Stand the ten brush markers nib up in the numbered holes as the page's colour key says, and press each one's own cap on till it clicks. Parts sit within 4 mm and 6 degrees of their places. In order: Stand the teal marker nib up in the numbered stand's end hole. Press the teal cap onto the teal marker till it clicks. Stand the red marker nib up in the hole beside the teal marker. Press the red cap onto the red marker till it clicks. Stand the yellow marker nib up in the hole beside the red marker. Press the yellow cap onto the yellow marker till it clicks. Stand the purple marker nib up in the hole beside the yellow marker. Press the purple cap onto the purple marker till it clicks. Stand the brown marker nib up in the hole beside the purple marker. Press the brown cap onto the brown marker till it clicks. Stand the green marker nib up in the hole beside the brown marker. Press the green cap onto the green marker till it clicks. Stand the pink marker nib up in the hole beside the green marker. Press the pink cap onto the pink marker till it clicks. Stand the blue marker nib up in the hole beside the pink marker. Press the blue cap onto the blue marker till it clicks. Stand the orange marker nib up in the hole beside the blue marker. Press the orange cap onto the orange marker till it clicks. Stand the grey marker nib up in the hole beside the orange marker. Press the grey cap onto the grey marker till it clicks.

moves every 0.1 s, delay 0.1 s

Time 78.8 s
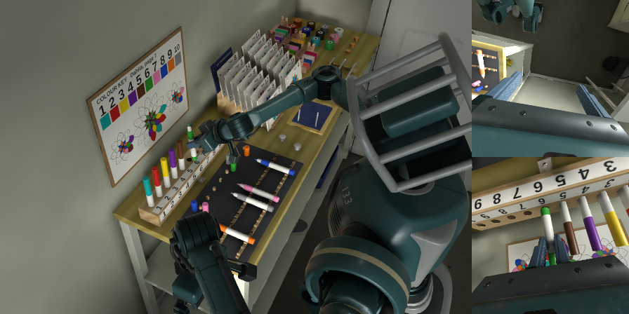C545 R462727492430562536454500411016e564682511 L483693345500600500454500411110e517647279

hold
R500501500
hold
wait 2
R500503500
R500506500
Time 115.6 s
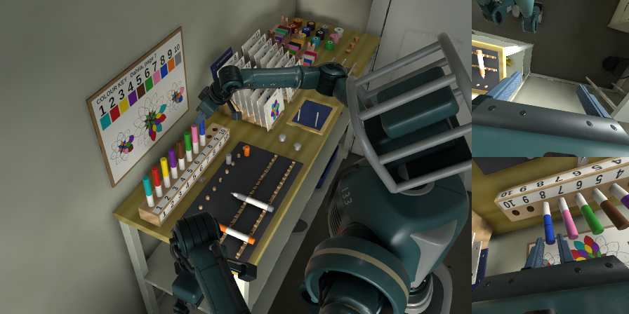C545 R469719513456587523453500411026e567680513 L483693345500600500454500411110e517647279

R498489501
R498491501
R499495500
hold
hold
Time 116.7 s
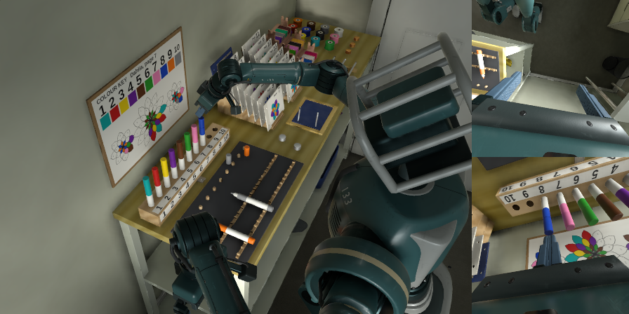C545 R469715513456587523453500411000e566678512 L483693345500600500454500411110e517647279

R500502500
R500506500
R500511500
R500515500
R501520500
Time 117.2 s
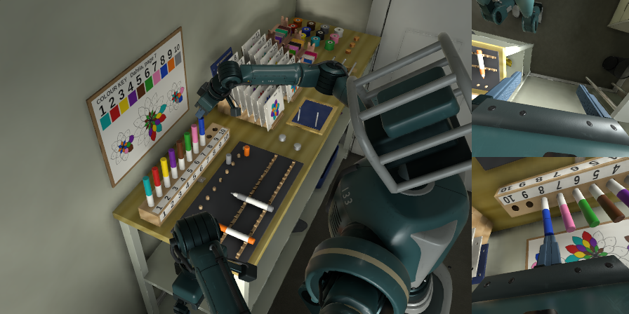C545 R468716513455586523454500411000e566678512 L483693345500600500454500411110e517647279

R501526501
R501528501
hold
hold
hold
R502515502
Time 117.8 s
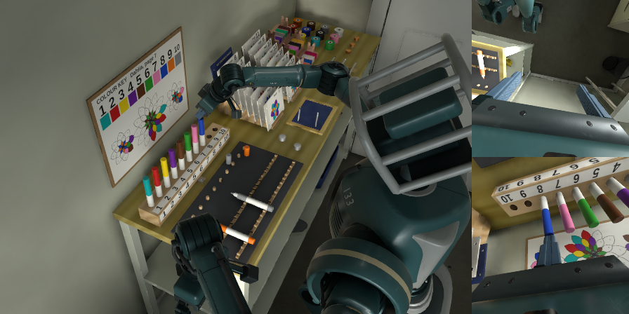C545 R468716512452584524454499411000e567679513 L484693345499600500454500411110e517647279

R502503502498500495528
R500494501
R500489499
R502490493499500498500
R505500487498500495500
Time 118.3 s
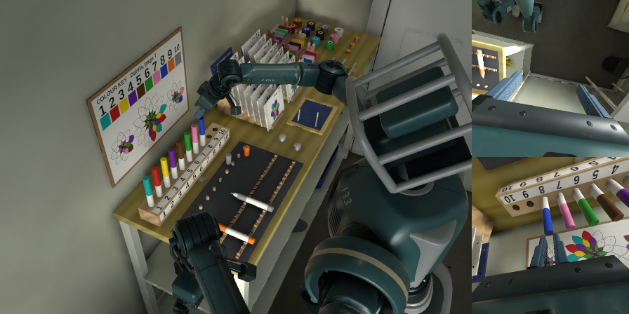C545 R469714513456587523454500411018e566677512 L483693345500600500454500411110e517647279

R508509474495500490500
R513514462492500486500
R517517450491500483500
R519520444489500480500
R520521442489500479500
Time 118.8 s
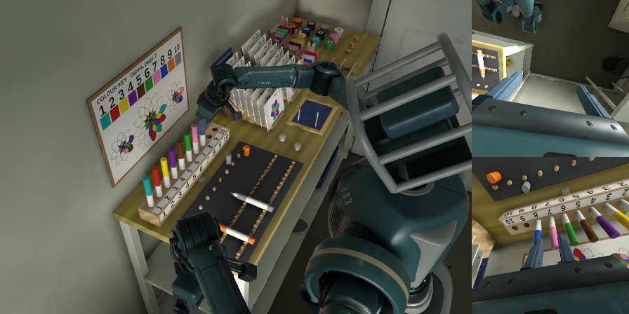C545 R474718497473595514453500412028e561677509 L483693345500600500454500411110e517647279

R520522442489500478500
R521522441489499478500
R520522441488499479500
R520523442488500479500
R520524442489500479500e478511473
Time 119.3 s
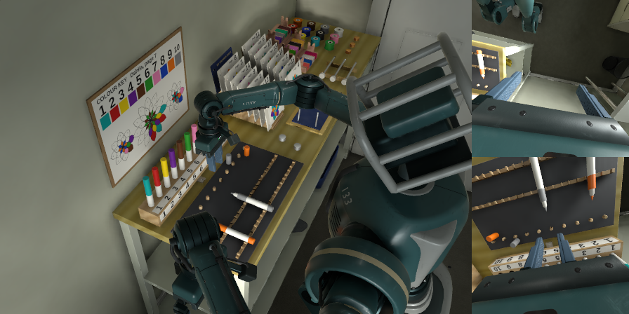C545 R485730466511599494454500411028e548682498 L483693345500600500454500411110e517647279

R520524442489500479500e478513470
R519523443490500480500
R518522448491500484500
R516519455493500488500
R511513468496500493500
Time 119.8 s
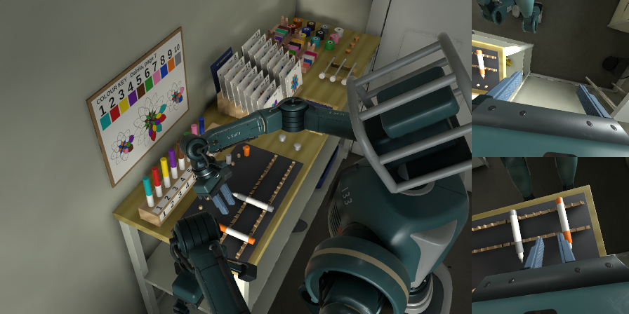C545 R495741437545586477454500411028e538691483 L483693345500600500454500411110e517647279

R506508480498500497500
R503504491
hold
hold
hold
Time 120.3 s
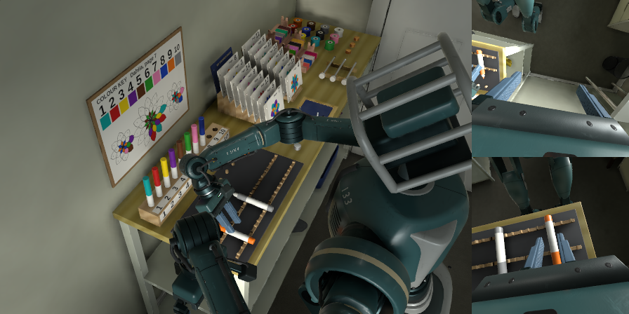C545 R498745427551582473454500411028e536695478 L483693345500600500454500411110e517647279

hold
R499506500
R498513500
R498518500
R499519500500499500495
R500514499
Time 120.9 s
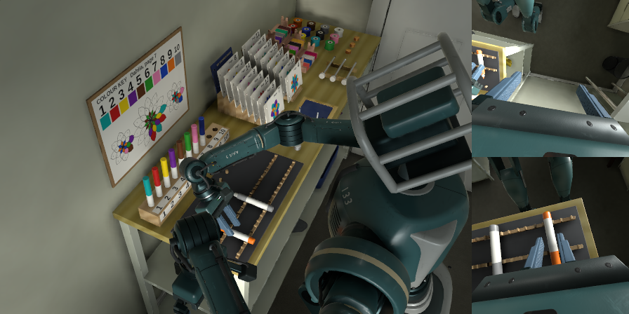C545 R498750427551582473454500411028e536697477 L483693345500600500454500411110e517647279

R500508499500500500472
R499503500
R500502501
hold
hold
hold
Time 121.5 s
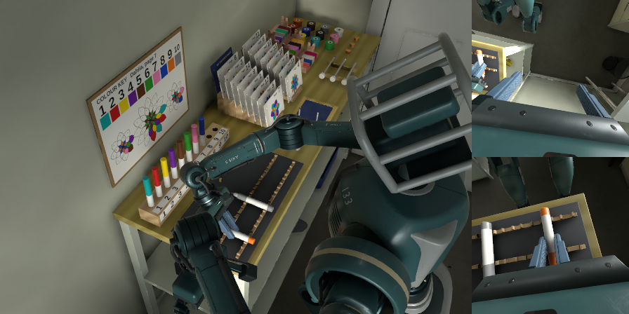C545 R498754427551582473455499411016e536699476 L483693345500600500454500411110e517647279

R500501501
R500496501
R499487502
R499470507501500501500
R498457516502500502500e500470516
R495451532504500507500e506460527
R492453547506500512500e513454534
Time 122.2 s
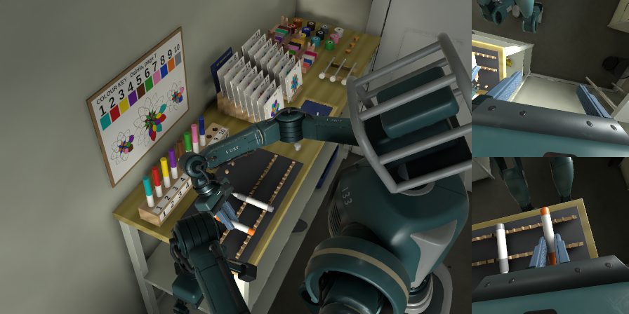C545 R497743430549583475454500411016e536693480 L483693345500600500454500411110e517647279

R490465561510500519500e525457542
R489478569512500525500e533465544
R488490573514500528500e542479545
R488497573515500529500e545491541
R487500573516501529500e548499537
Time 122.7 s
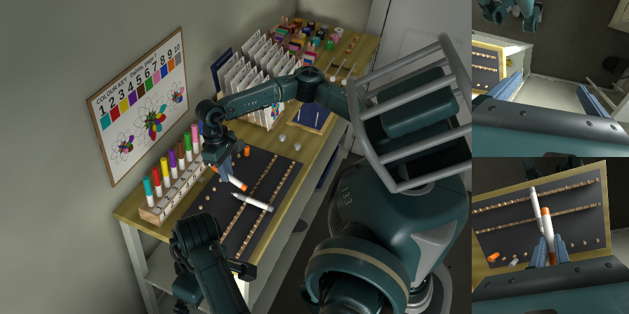C545 R492727461516598491454499411016e550674500 L483693345500600500454500411110e517647279

R487499572516501529500e548504532
R487499573516500530500e549507528
R487499572516500530500e550508524
R485500568516501530500e546511518 Le500500500
R482500560515501529500
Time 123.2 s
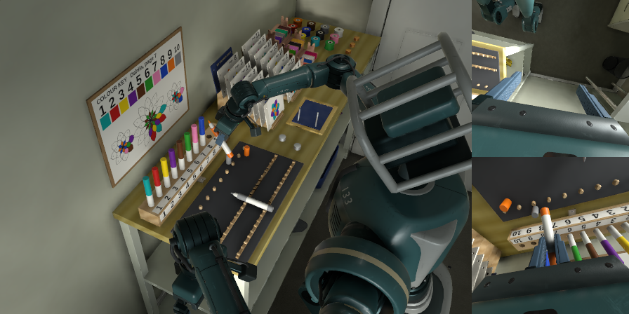C545 R486727499464591519454500411016e575675517 L483693345500600500454500411110e517647279

R480501546514500526500
R480501533512500523500
R483501519509500517500
R487501510505500511500
R493500503502500506500
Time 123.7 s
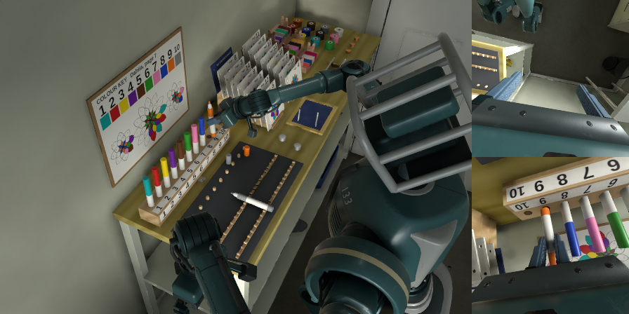C545 R476728521430562536454500411016e587683520 L483693345500600500454500411110e517647279

hold
R500500500
hold
hold
R499503500
R498506499
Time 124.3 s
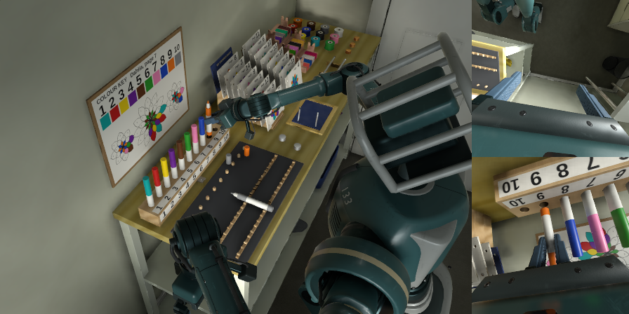C545 R475728522427557538454499411016e587684520 L483693345500600500454500411110e517647279

R499510499
R500513500
R500520500
R500525500
R500523500
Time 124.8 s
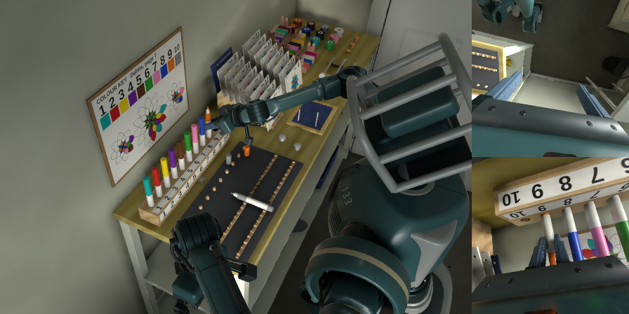C545 R474735522427557538454499411016e586687519 L483693345500600500454500411110e517647279

R500515500500500500511
hold
R500502500
hold
R501500500500500499500
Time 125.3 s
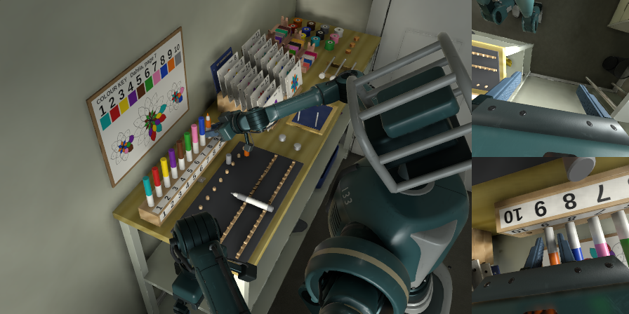C545 R474740522427557538454499411027e585690518 L483693345500600500454500411110e517647279

R508501497499500496500
R518502494496500492500
R535504490492500485500
R550505485489500478500
R558506481488500478500
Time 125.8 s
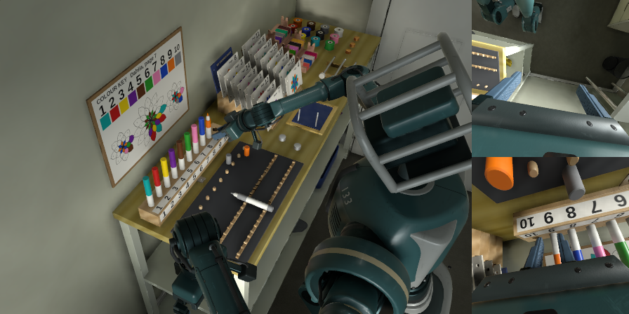C545 R485741519437571533454500411027e588687520 L483693345500600500454500411110e517647279

R557506481490500481500
R545506486494500488500
R528503491497500494500e518494502
R514502496
hold
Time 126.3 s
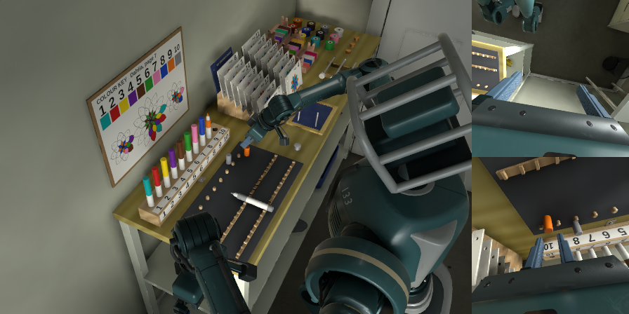C545 R507743511455587523454500411027e601682522 L483693345500600500454500411110e517647279

hold
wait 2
R499506499
R499513499
R499518499
R499518500500500500496
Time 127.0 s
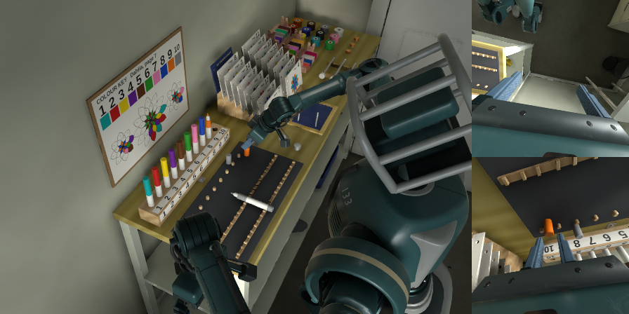C545 R507746511456587523454500411027e601682522 L483693345500600500454500411110e517647279

R500513500
R500507500500500500474
R500503500
R500502500
hold
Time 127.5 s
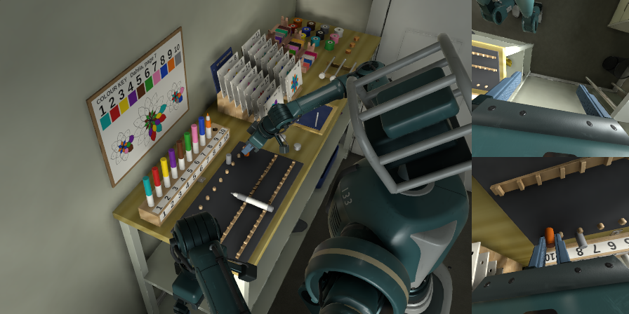C545 R507751511456587523454500411017e600684522 L483693345500600500454500411110e517647279

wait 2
R500501500
R500497500
R498489501
R491475505
R483463508
R472454511
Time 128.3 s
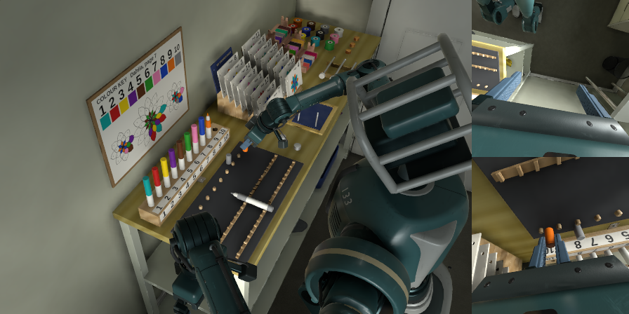C545 R504745512456587523454500411017e600683522 L483693345500600500454500411110e517647279

R464449514
R458448514e466480495 Le500499500
R456450513
R459460511
R465472510
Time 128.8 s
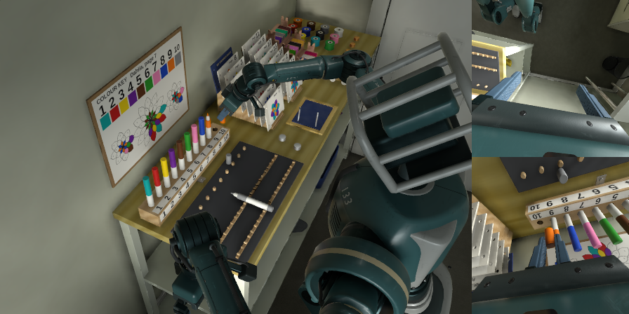C545 R484719519456587523454500411017e585674520 L483693345500600500454500411110e517647279

R474483508
R485493505
R493499502
hold
R500501500
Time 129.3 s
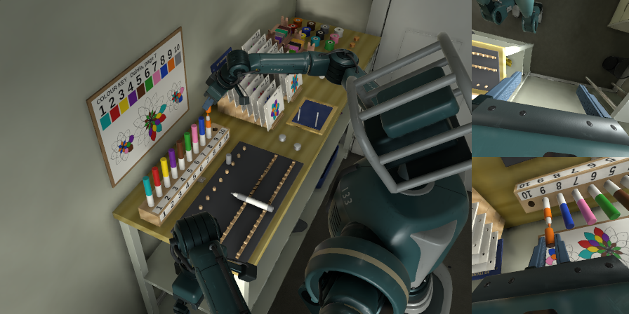C545 R475713522456587523454500411017e574671516 L483693345500600500454500411110e517647279

hold
hold
R499504500
R498509499
R498514499
R499516499e502504501
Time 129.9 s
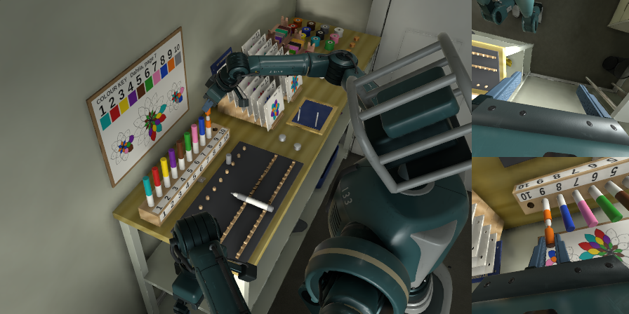C545 R474716522456587523454500411017e573672516 L483693345500600500454500411110e517647279

R500515500e502503501
R500513500e500503500
R500513500e500504500
R500510500
R501513501
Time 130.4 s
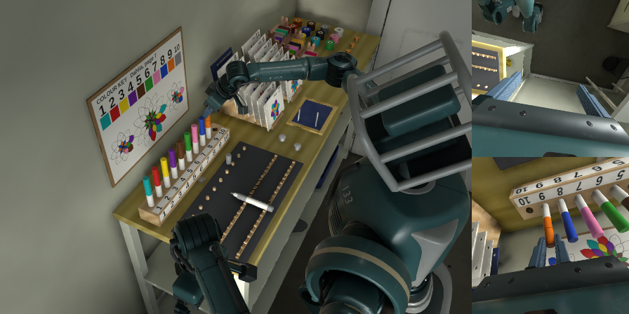C545 R474721521455586523454500411017e573673516 L483693345500600500454500411110e517647279

R501516501
hold
R502516501
hold
R502516501499500497500
R502515501
R502510502
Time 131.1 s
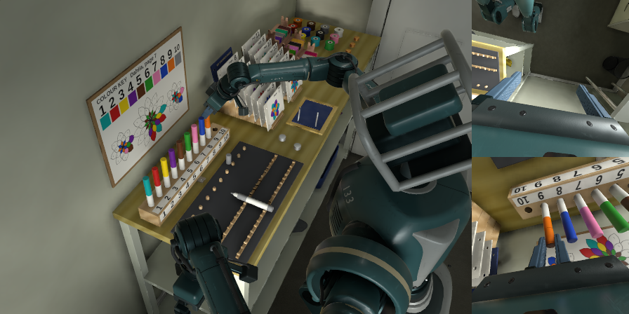C545 R474721521453585524454499411017e574674516 L484693345500600500454500411110e517647279

R502504502499500497510
R501503501499500498509
hold
hold
R500498500
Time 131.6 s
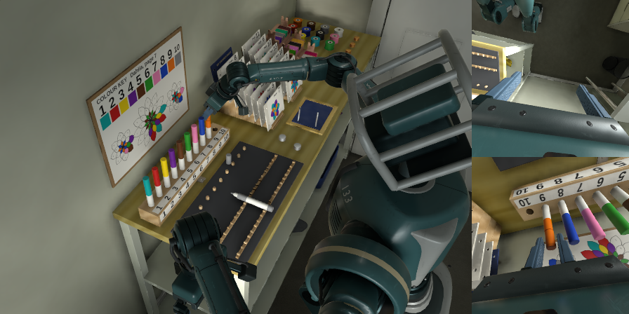C545 R474722521455586523454500411026e574674516 L483693345500600500454500411110e517647279

R499495501
R499491501
R499487501
R499486501
R498488500
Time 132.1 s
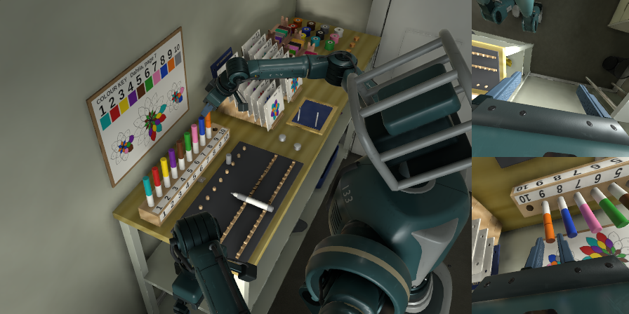C545 R474718522455586523454499411026e573672516 L483693345500600500454500411110e517647279

R498491500
R499495500
hold
hold
R500500500500500500474
hold
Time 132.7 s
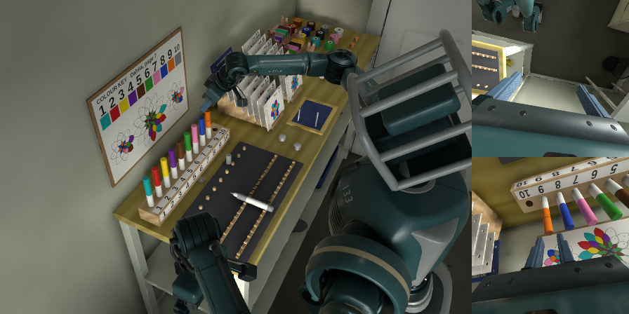C545 R473715522455586523454499411026e573671515 L483693345500600500454500411110e517647279

hold
hold
hold
hold
R500501500
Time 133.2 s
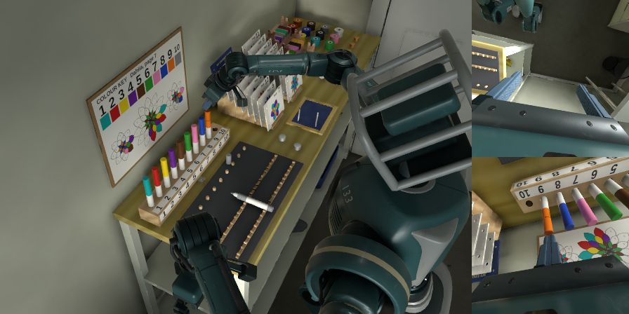C545 R473715522455586523454499411000e573671515 L483693345500600500454500411110e517647279

R500505500
R500509500
R500513501
R501517500
R501523500
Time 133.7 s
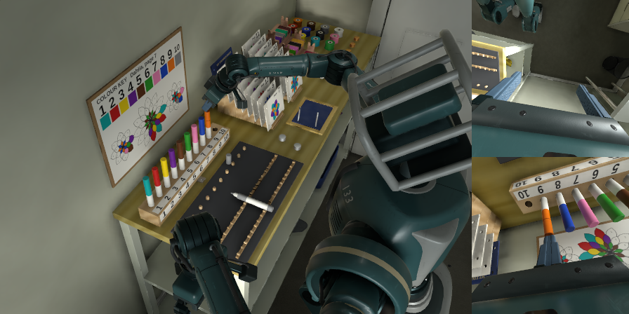C545 R473716522454586523454499411000e573672515 L483693345500600500454500411110e517647279

R502528501
R502529502
hold
hold
R502515502
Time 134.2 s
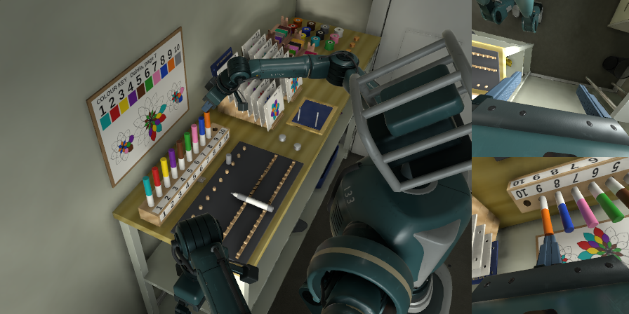C545 R473717522451584524454499411000e574672516 L484693344499600500454500411110e517647279

R503503502498500494528
R501495501499500496500
R501489499
R503490494499500499500
R507498488498500497500
